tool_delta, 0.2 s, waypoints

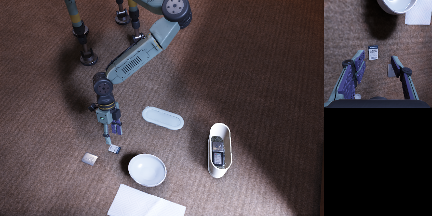R -221 936 487, 2 93 -36, -37 -33 -87, 56. Camera 1039, -1 83 55, 100 2 0

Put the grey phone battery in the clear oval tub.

R496500523515493500500
